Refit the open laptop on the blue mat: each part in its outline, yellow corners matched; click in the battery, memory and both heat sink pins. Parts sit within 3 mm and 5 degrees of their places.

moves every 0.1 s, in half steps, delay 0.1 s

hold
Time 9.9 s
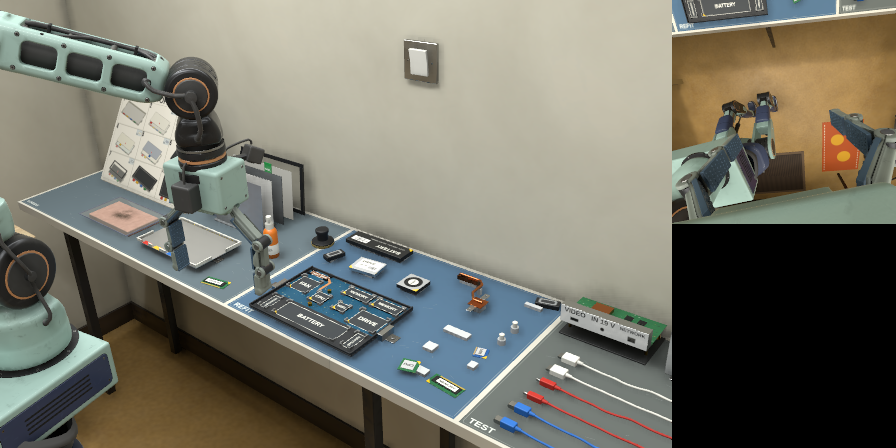C527 R448636475499600500585501447138e365542465

hold
Re501504485
hold
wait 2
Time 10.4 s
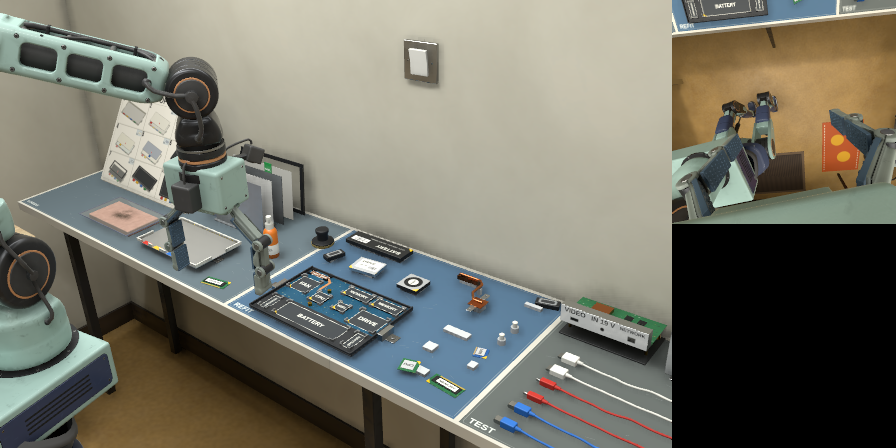C527 R448636475499600500585501447138e365543463

hold
B501499500
B503495500
B506490500
B508486500
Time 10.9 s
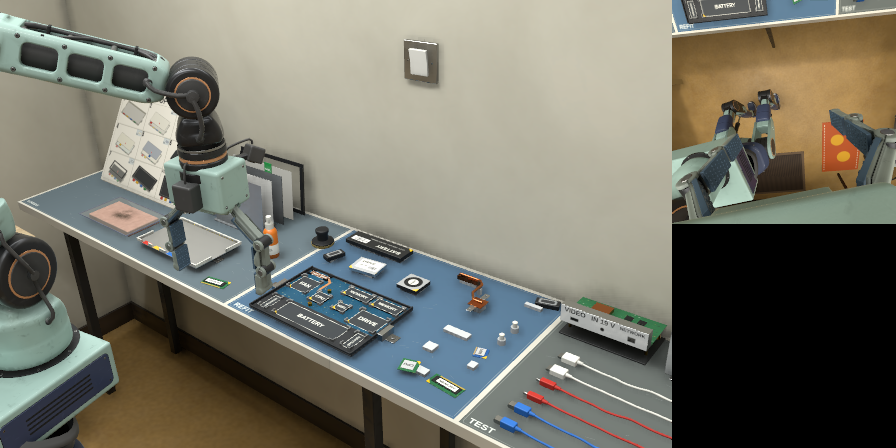C527 R449636475499600500585501447138e367543463

B511482500
B513478501
B516474501
B517471501
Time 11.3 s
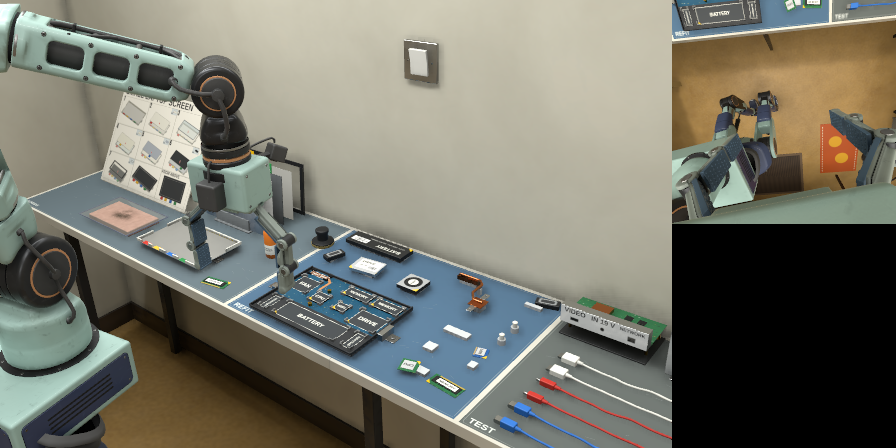C527 R459636475499600500585501447138e378543463

B519469500
B520467500
B522465501
B522463501
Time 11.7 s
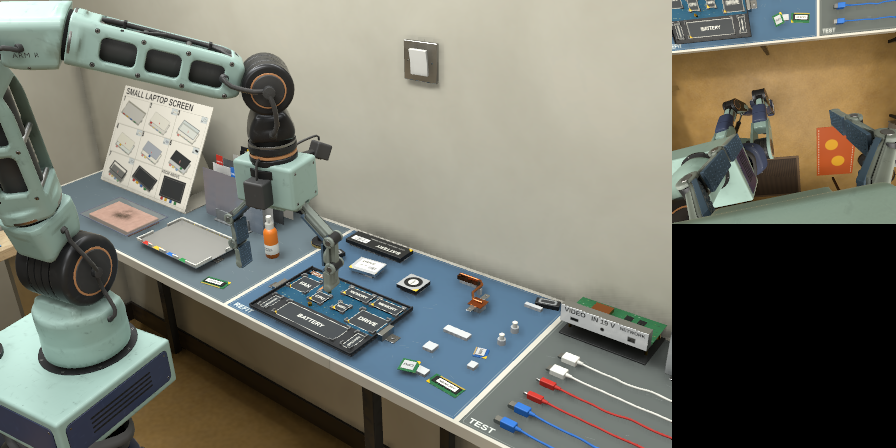C527 R474636475499600500585501447138e390543463

B522463501
B522463500
B523463500
B522464501
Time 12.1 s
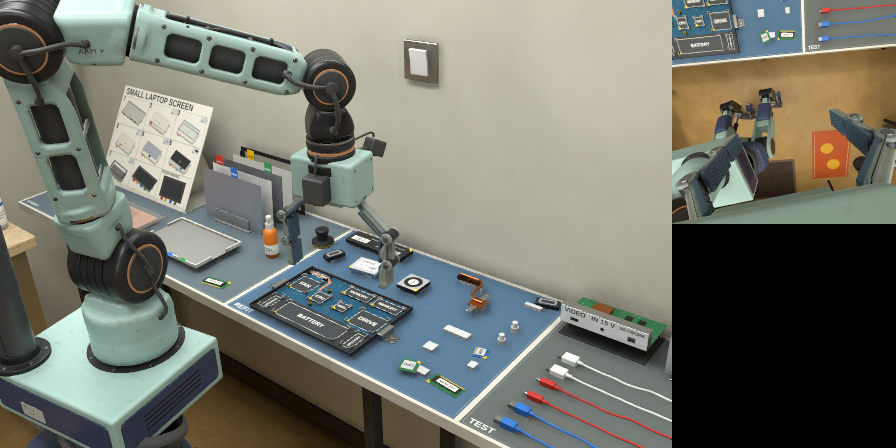C527 R495636475499600500585501447138e414543462

B521466501
B520468501
B518470500
B516472500
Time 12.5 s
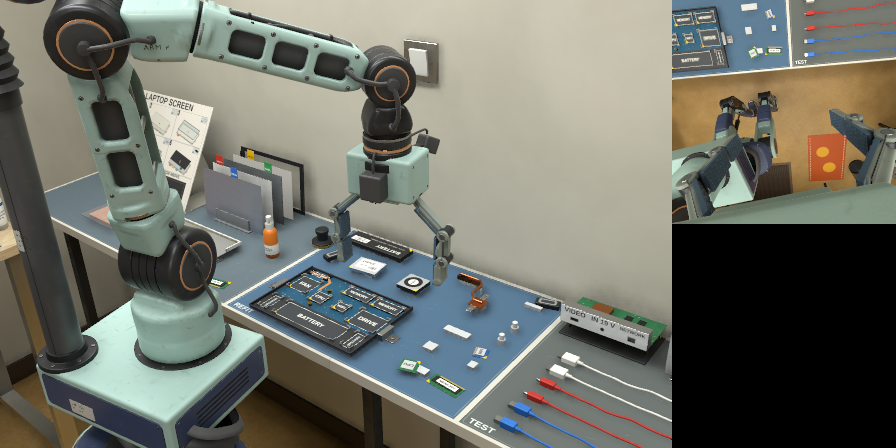C527 R512636475499600500585501448138e431543462

B514476500
B513480501
B510484501
B507488500
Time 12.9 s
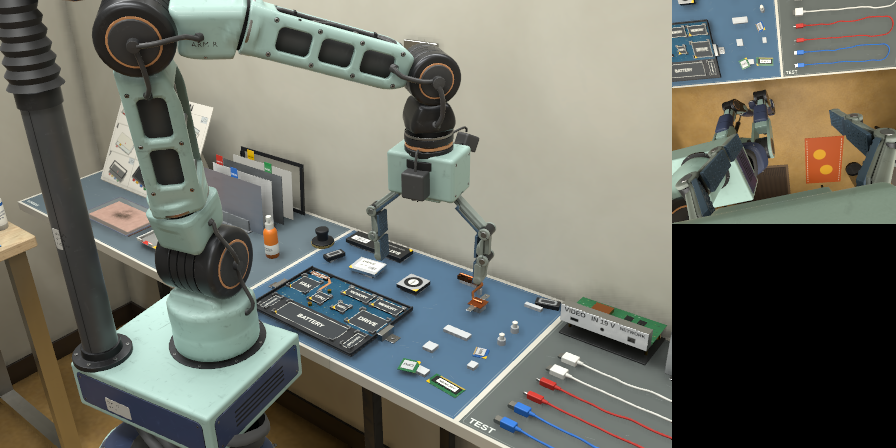C527 R524636475499600500585501448138e442543462

B504493500
hold
hold
hold
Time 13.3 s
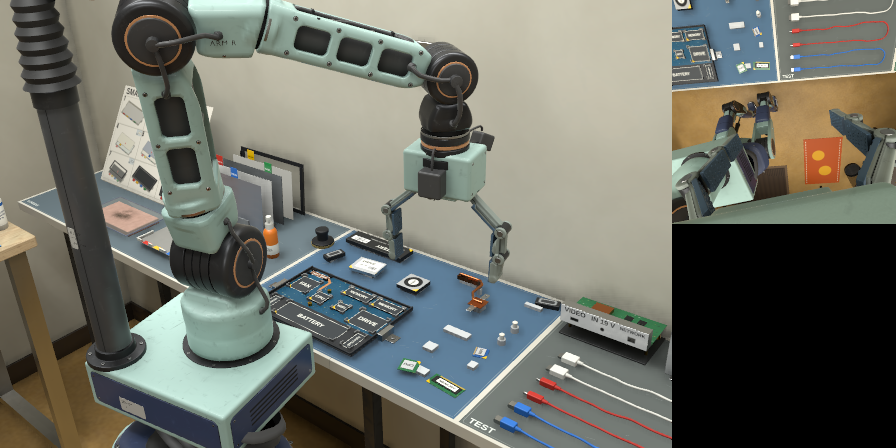C527 R527636475499600500585501448138e444543462

hold
hold
R505512512500500500460
R511526526500498500460
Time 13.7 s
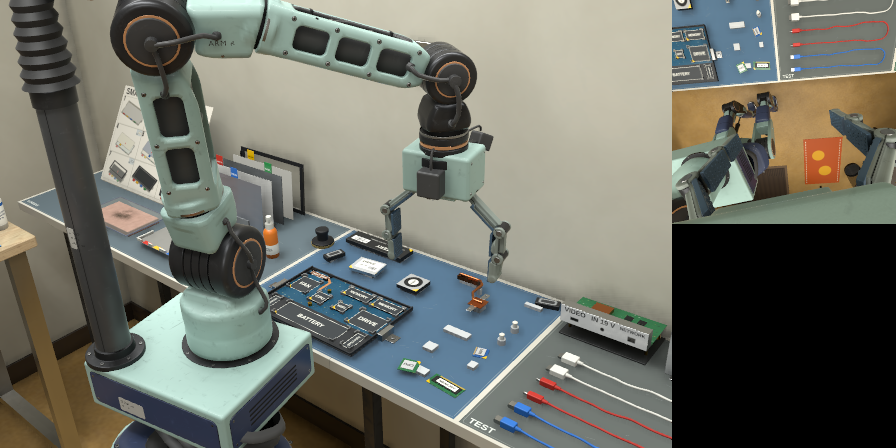C527 R527636475499600500585501448138e445542463

R521542547500498500460
R527556561500498500460
R531570575500496500460
R538580585501494498460
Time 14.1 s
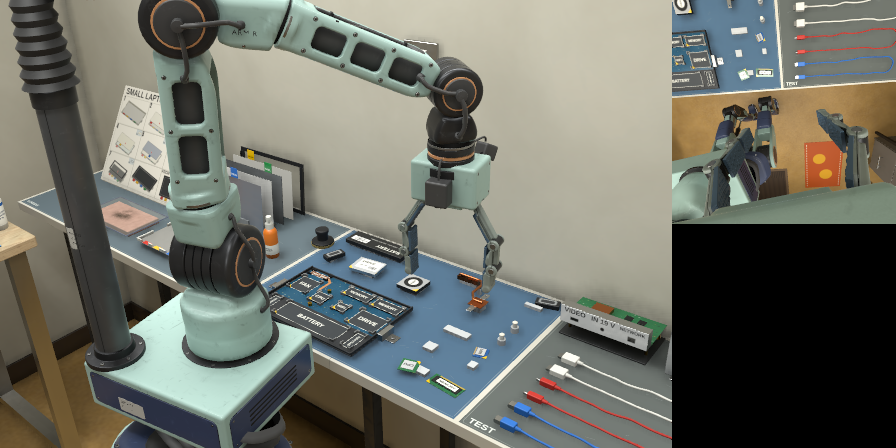C527 R532647486498600500586501449094e455540482

R541582586499494497460
R539582585501494498469
R538582587501492498500
R539584590502492496500
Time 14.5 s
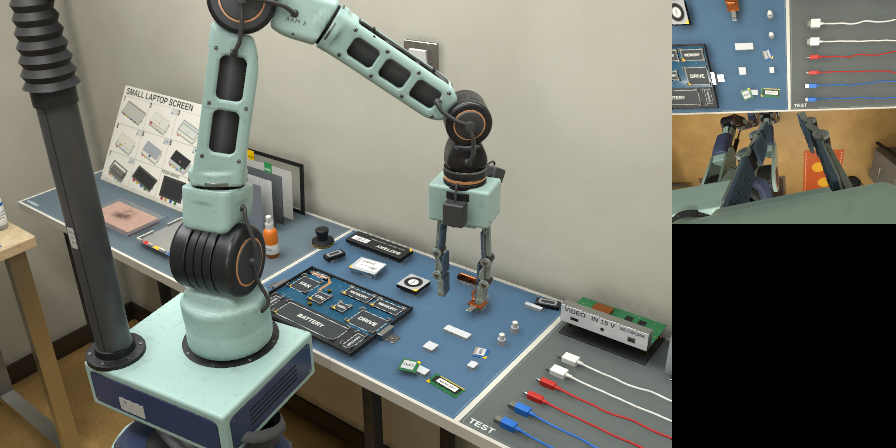C527 R539662503498600499588501452043e466545505

R538584592502494496500
R537586589503494499500
R534590583503492499500
R530594572
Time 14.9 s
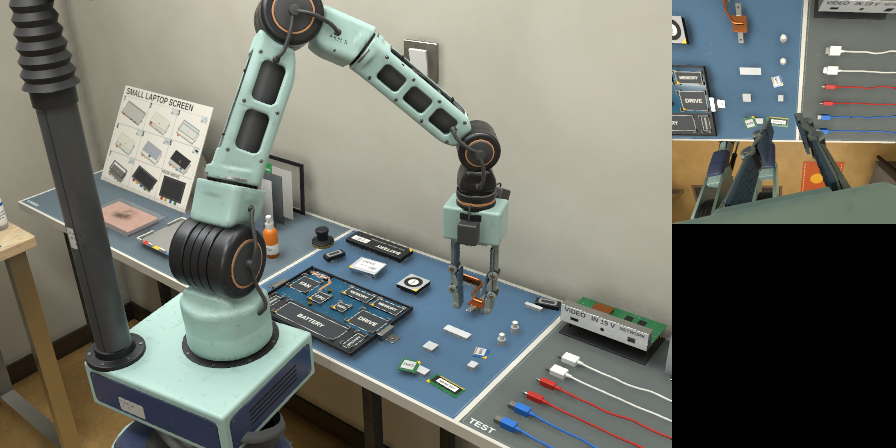C527 R548683524499600499591501458041e482560527

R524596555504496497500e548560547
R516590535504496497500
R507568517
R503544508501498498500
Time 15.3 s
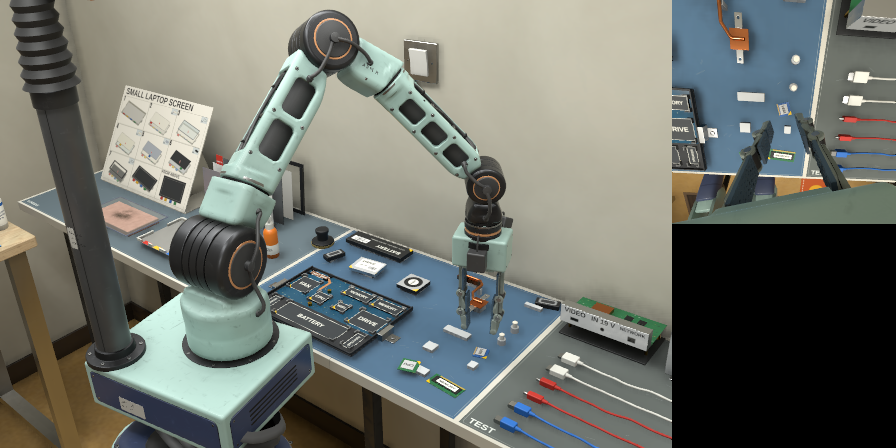C527 R552703534499600499592500460041e492571535

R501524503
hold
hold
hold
